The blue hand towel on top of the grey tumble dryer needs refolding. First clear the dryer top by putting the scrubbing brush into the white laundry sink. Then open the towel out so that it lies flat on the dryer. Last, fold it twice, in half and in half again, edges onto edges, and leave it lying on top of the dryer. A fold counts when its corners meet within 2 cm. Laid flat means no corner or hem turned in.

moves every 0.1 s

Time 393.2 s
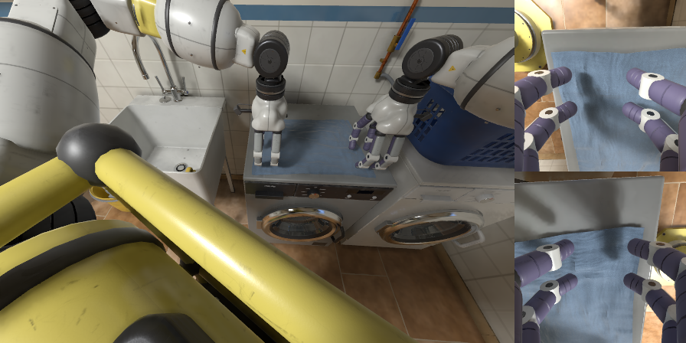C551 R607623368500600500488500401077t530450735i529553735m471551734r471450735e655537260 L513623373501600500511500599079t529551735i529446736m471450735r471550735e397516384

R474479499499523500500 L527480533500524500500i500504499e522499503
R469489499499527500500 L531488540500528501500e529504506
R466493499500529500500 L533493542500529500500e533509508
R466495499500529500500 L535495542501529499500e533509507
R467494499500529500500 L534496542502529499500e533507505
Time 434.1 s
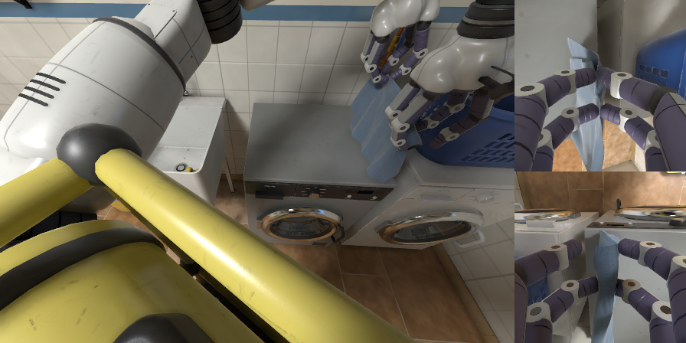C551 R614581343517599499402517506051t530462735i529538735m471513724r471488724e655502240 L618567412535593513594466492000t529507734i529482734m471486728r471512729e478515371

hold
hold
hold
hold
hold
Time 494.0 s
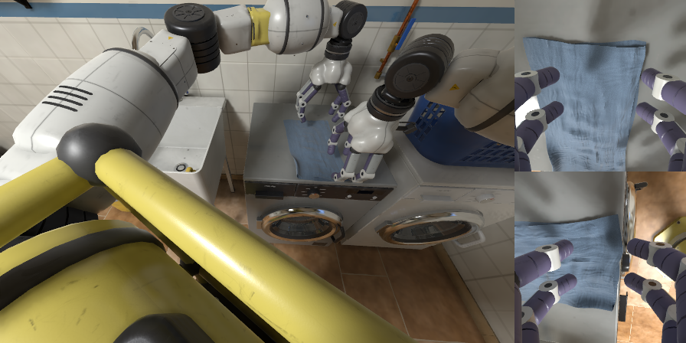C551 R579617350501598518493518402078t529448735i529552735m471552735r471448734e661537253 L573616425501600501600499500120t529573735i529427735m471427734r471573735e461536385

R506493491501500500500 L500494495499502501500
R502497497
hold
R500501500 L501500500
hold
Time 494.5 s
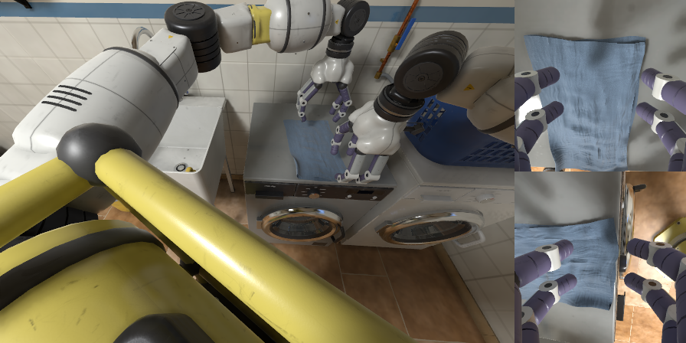C551 R580616348501598518493518402078t529448735i529552735m471552735r471448734e663537250 L574616424500600500600500499120t529573735i529427735m471427734r471573735e462536385

hold
hold
R503501497501500500500t500505500i500494500m500494500r500504501 L499500495
R509502493503500500500 L498500487
R517503486507500500500t500505500i500494500r500505501 L498500476
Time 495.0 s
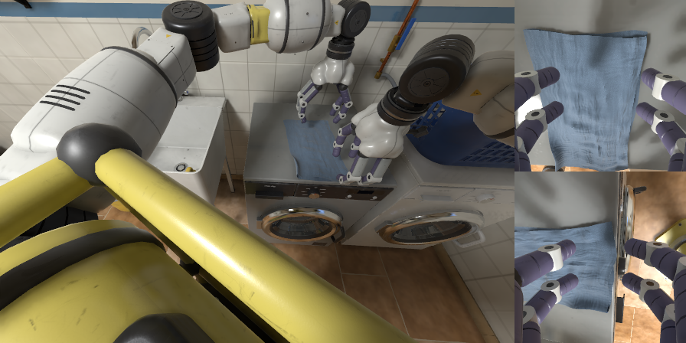C551 R583617346501598521494521403069t529453735i529548735m471547735r471451735e665537248 L573616420500600500600500499120t529573735i529427735m471427734r471573735e461535385

R526504480510500500500t500505500i500494500m500495500r500505500 L498500467500501500500
R533505473512500500500t500501499i500498499m500498499r500502499 L497500463
R538506470513499499500t500506499i500490498m500490498r500509498e539511438 L496500461499502500500
R539507469513499499500t500501500i500498500m500499500r500501500e536513433 L496500460e491493501
R538507470513500500500t500506500i500492499m500492499r500508499e532517431 L496500461
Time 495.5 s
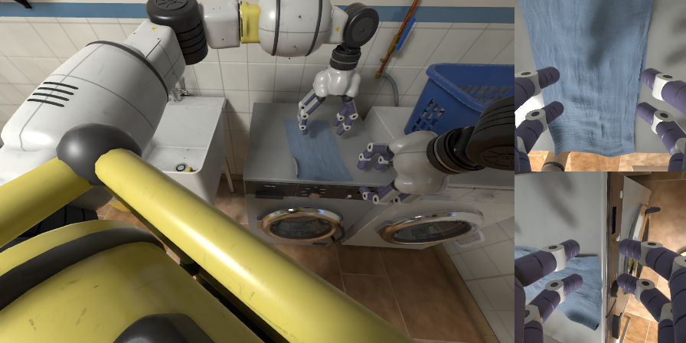C551 R601619332503589545495546411057t529458734i529540734m471541734r471458734e684542218 L571616400502600502600499497120t529573735i529427735m471427734r471573735e453532387

R535508473511501500500t500499501i500503501m500503501r500499501e525518437 L496500460498501501500
R530507477509500500500e518515444 L496501459
R519504484506500499500e511511462 L496501460497501501500
R512502491503500499500t500499500 L496501461497502501500
R505502497 L496505464
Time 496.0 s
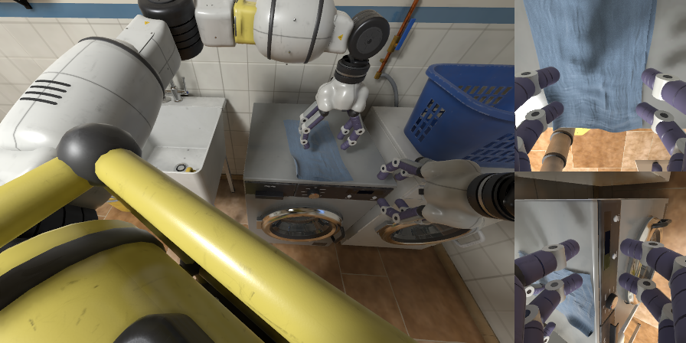C551 R613621323503581558496558419059t529457735i529542735m471542735r471458735e694551191 L569616378502600502600498495120t529573735i529427735m471427734r471573735e450529387

L497509467
L498516472
L498521480
R500500500 L499525488498501501500
L498525493
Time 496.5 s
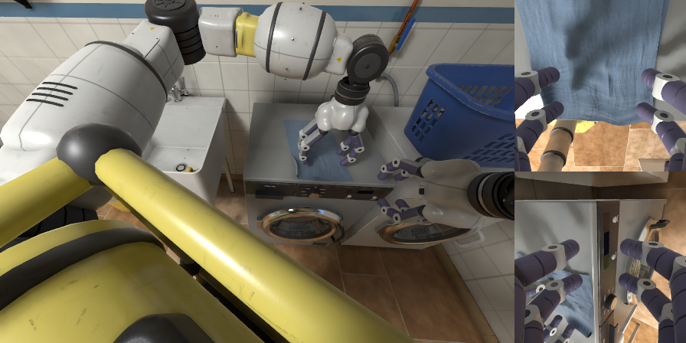C551 R613621323503582557496557418059t529457735i529542735m471542735r471458735e693550191 L568627366500600501600500494120t529573735i529427735m471427734r471573735e452532387

L493519495
L487510497
L483504500
L482501501
L482500502e482497503
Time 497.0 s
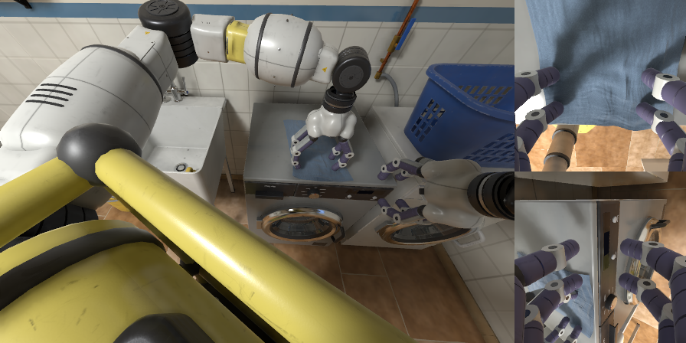C551 R613621323503582557496557418059t529457735i529542735m471542735r471458735e693550191 L560631365501600500600499494120t529573735i529427735m471427734r471573735e446535389

L484500501
L495499500
L509499500
L519498499
L521499498
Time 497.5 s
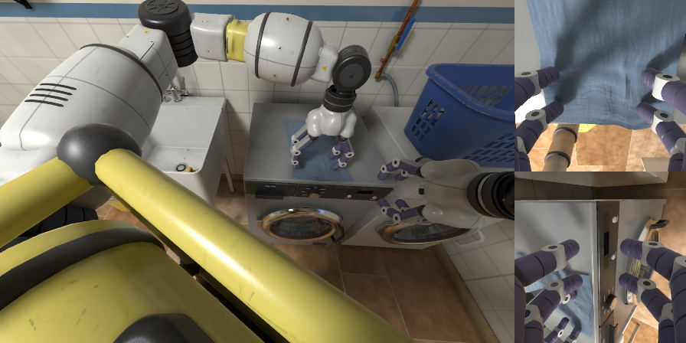C551 R613622323503582557496557418059t529457735i529542735m471542735r471458735e693550192 L562630365500600500600500494120t529573735i529427735m471427734r471573735e446534389

L515502499
L508505500
L503504500
hold
hold
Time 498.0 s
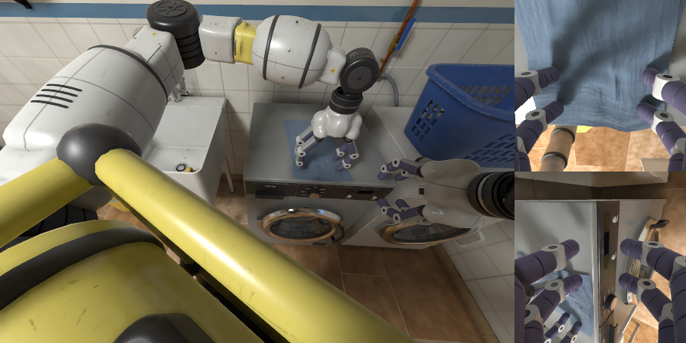C551 R613621323503582557496557418059t529457735i529542735m471542735r471458735e693550192 L566632365500600500600500494120t529573735i529427735m471427734r471573735e451535388

hold
hold
L500502500
L500503499
L500504500
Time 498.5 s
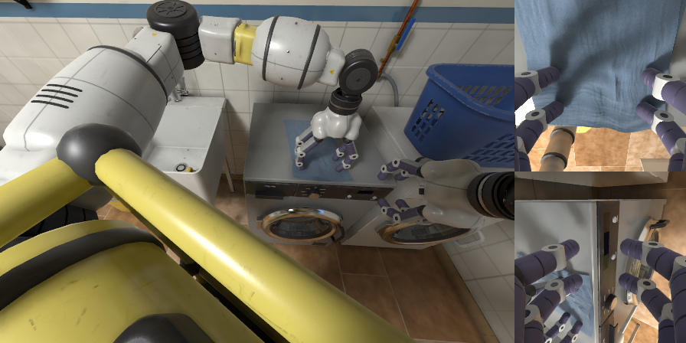C551 R613622323503582557496557418059t529457735i529542735m471542735r471458735e693550191 L566632365500600500600500494120t529573735i529427735m471427734r471573735e450535388

L500504500
hold
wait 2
L499503498t500506500i500493500m500494500r500507500
L499503495i500492500r500509500
L499504492500499500500i500491500r500509500
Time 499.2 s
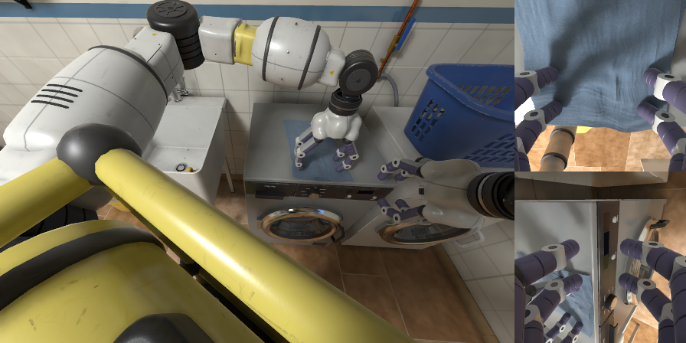C551 R613622323503582557496557418059t529457735i529542735m471542735r471458735e693550192 L566633364500600500600500494127t529577735i529424734m471423734r471576734e451535388

L500504489i500493500r500507500
L500503488i500495500r500505500
L499503488
L499504488499499500500
L499504487i500499501
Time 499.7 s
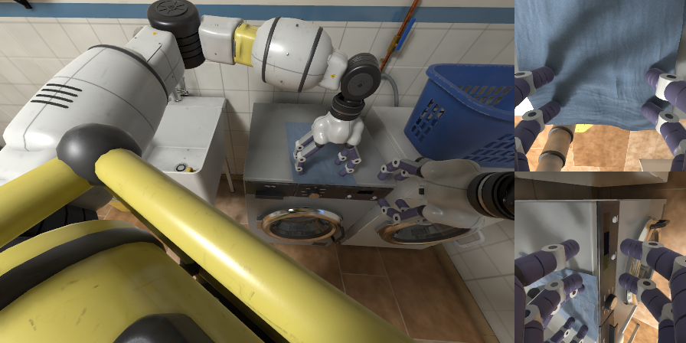C551 R613621323503582557496557418059t529457735i529542735m471542735r471458735e694550192 L565633359500600501600500495135t529579735i529418734m471421734r471581734e452535388

L499504487r500501501
L499504489i500500501m500499501r500500501
L499504491i500501500
Lr500499500
Li500502500m500501500
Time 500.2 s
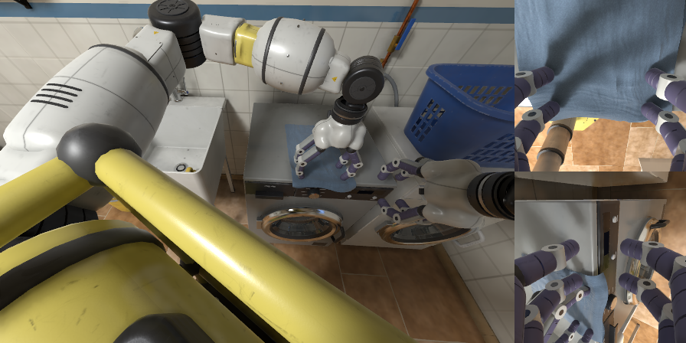C551 R613621323503582557496557418059t529457735i529542735m471542735r471458735e693550192 L565633355500600501600500496134t529579735i529419735m471420735r471581735e452534388

Lr500498500
Li500502500
L500504499500500500500r500497501
Li500503500
Lr500496501
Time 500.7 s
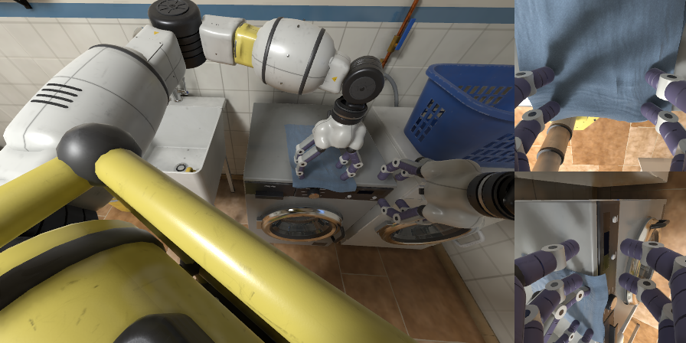C551 R613621323503582557496557418059t529457735i529542735m471542735r471458735e693550192 L565633355501600500600500496133t529579735i529420734m471421735r471581735e452534388

Lm500501499
hold
Li500503501r500496500
Lr500496500
L500500500500500500500m500499501r500496500
L500498500i500504501
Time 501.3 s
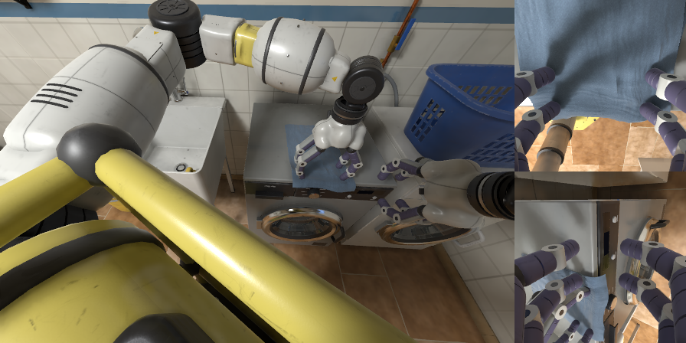C551 R613622323503582557496557418059t529457735i529542735m471542735r471458735e693550192 L565632354500600500600500496132t529579735i529421735m471422734r471578735e452534388

L500495499i500503500
L499485499500499500500i500499500r500501500
L497476499501496500500r500502500
L493478498503492500500
L489485496504489500500
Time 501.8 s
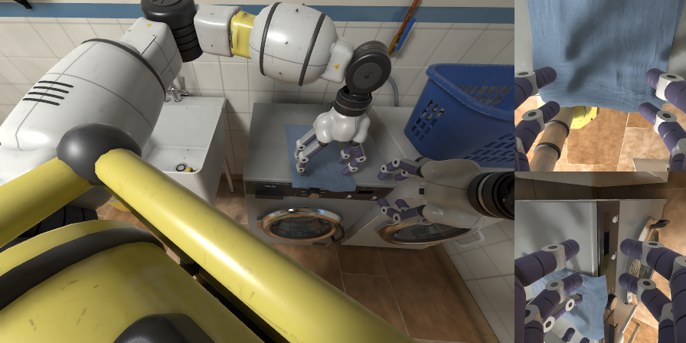C551 R613621323503582557496557418059t529457735i529542735m471542735r471458735e693550192 L564624354501600503600499502131t529579735i529422735m471421735r471578735e451529387

L489492495504489500500
L491494496503490500500
L494497497502494500500
L497498499501496501500
hold
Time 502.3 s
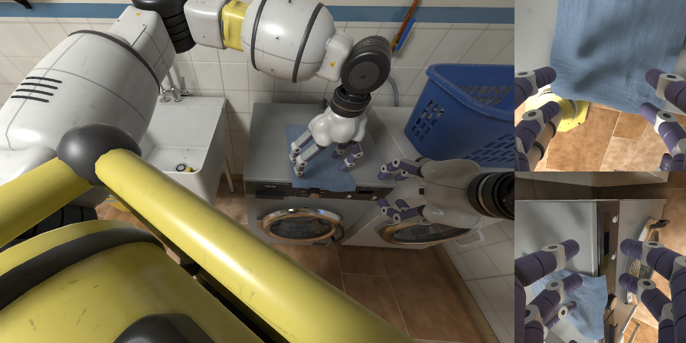C551 R613621323503582557496557418059t529457735i529542735m471542735r471458735e694551191 L559621352501600508598497518131t529579735i529422735m471421735r471578735e448524386

L500500500
hold
hold
L498499499502498499500t500493500i500505500m500505500r500495500
L495498497504494499500t500487500i500511500m500511500r500489500
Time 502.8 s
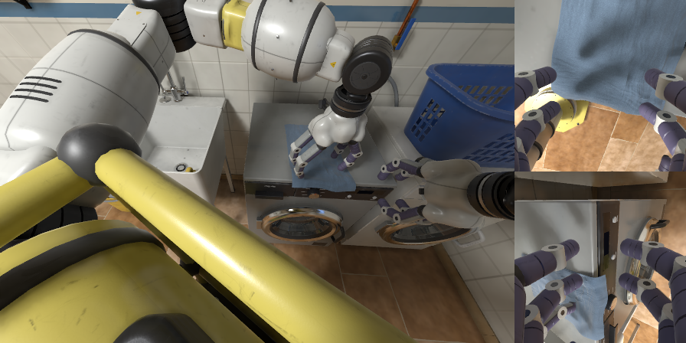C551 R613622323503582557496557418059t529457735i529542735m471542735r471458735e693550191 L558621352501599510598497521126t529575735i529424735m471423735r471576735e448524385

L490496495507488498500m500511500r500488500
L486495492510483497500t500493500i500511500m500511500r500488500e499477492
L483494490513478495500t500490500i500511500m500512500r500488500e502470488
L480494487515474493500t500489500i500512500m500512500r500488500
L479497485515474491500t500489500i500512500m500512500r500488500
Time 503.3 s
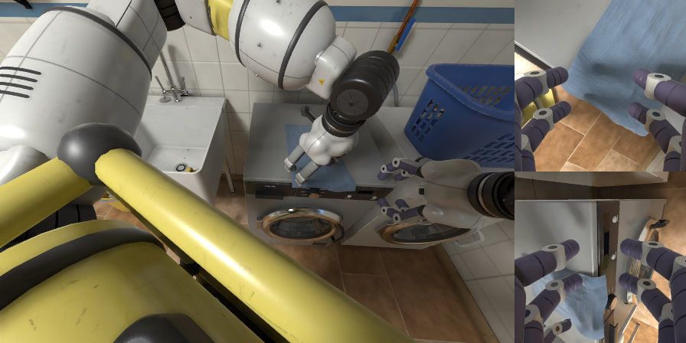C551 R613622323503582557496557418059t529457735i529542735m471542735r471458735e693551192 L550618348504594533581478555090t529558735i529442735m471441735r471557735e449511381

L480501484515475490500t500488500i500512500m500512500r500488500
L481506483515475489500t500488500i500513500m500512500r500488500
L483509481515476488500t500498499i500503499m500503499r500497499
L483512480515477487500t500491498i500515497m500515497r500485497
L483513480515479486500t500498499i500504499m500503499r500497499e551491472
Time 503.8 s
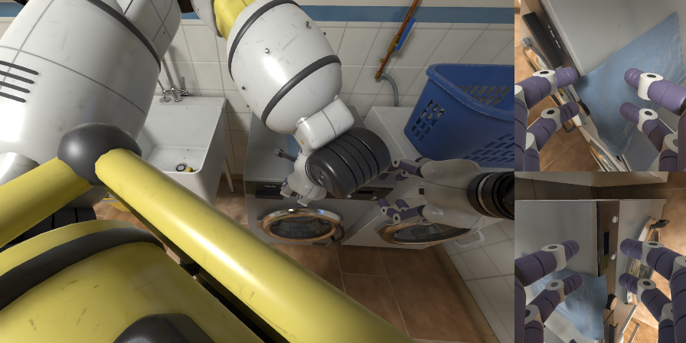C551 R613622323503582557496557418059t529457735i529542735m471542735r471458735e693550192 L540622340506579561540443572062t529545733i529458734m471457733r471542733e464502370

L484516481514480485500t500488498i500517497m500516497r500484497e556498470
L484520482514481484500t500502501i500499501m500498501r500502501
L488526487511485487500t500494500i500509499m500510499r500491499
L492531494506491493500t500503502i500492502m500494502r500507502
L496529500502495497500
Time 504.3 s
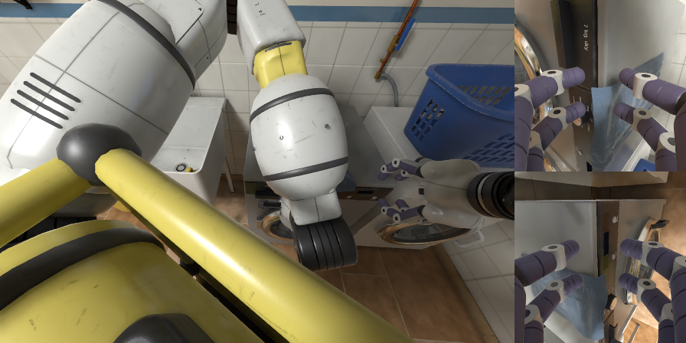C551 R613622323503582557496557418059t529457735i529542735m471542735r471458735e693550192 L533634334505564577504423564052t529540734i529463734m471462733r471537733e492507357

L499520502500499500500
L500511501e503505500
hold
L500500500
hold
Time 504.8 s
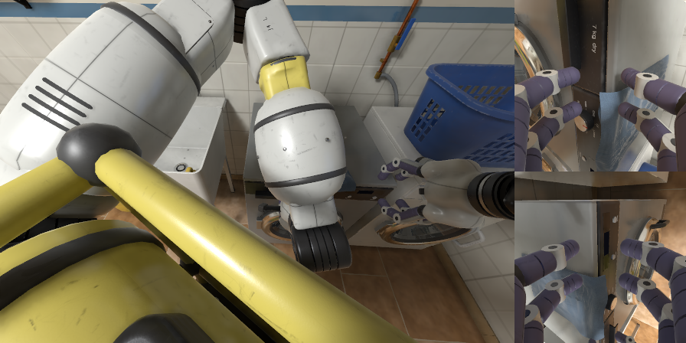C551 R613621323503582557496557418059t529457735i529542735m471542735r471458735e693550191 L533638335505564577505423564059t529542735i529457735m471458734r471542734e496511356

hold
R496503501501500500500t500496500i500505500m500504500r500495500 Lt500504500i500496500m500496500r500505500
R489506502503500500500 L500500501
R480511504505500500500i500504500r500496500 L500501502t500504500m500496500
R472516506506499500500 L501501503
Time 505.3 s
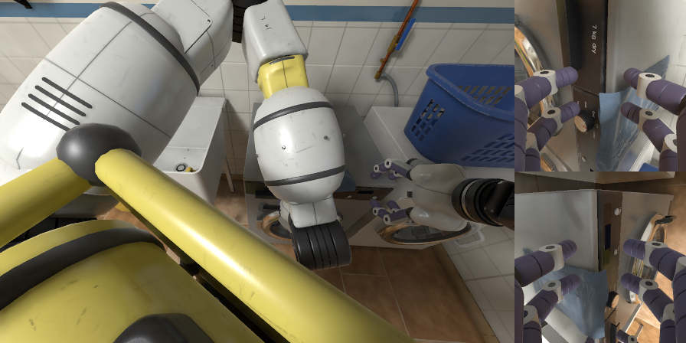C551 R607625325503579561495561421068t529453735i529547735m471546735r471453735e693553195 L533638335505564576505423564067t529547735i529454735m471454734r471547734e495511357

R467519508507498500500e496518523 L501501503500501500500
R463521508509498500500e493522528 L501501503
R462520508509498500500e492527529 L500501503500501499500e500499500
R463520509509498500500e490530530 L501500504500501499500e496498503
R465521511508498500500e489530530 L500501506500501500500
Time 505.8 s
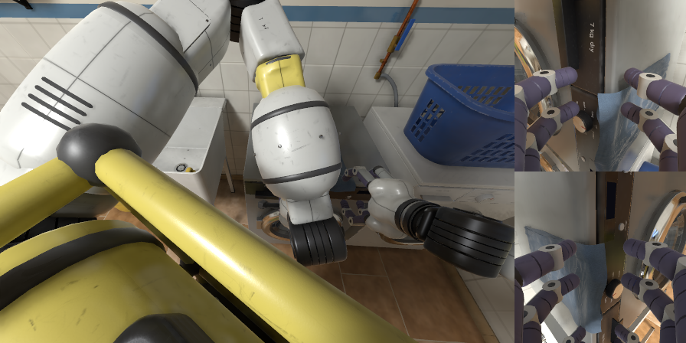C551 R588635331502569572498572431068t529453735i529547735m471546735r471453735e689566211 L534639337507564576505424564068t529547735i529454735m471453734r471547734e494511358

R471516514507499500500e488527528 L500500509500501500500
R481511516505499500500e490520521 L501500512
R491506518e494510513 L501500514
R498502518501499501500e496503507 L501501513
R500500516e499498504 L500500512
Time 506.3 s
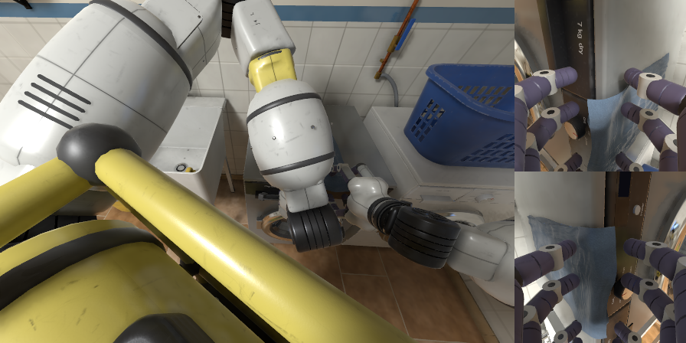C551 R581639340502564576499577436068t529453735i529547735m471546735r471453735e684574222 L534639344507564576506424564068t529547735i529454735m471453734r471547734e489510361

R501500513 L500500510
R501500510 L500500508
R501500505 L501500504
R501500502
L500500500
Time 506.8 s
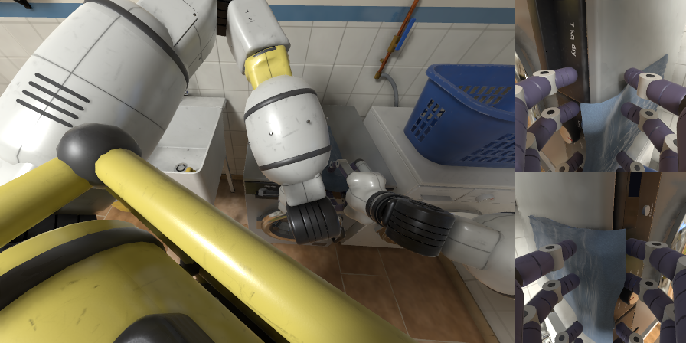C551 R581639344501564576499577436068t529453735i529547735m471546735r471453735e683574224 L535639347507564576506424564068t529547735i529454735m471453734r471547734e486509363

hold
R500500499t500506500i500495500m500495500r500505500 Lt500494500i500505500m500505500r500495500
L500499500
R500499499i500495500m500495500r500505500 L500498500i500505500
R500498499t500505500i500495500m500495500r500505500 L500498500t500495500i500505500m500504500r500496500
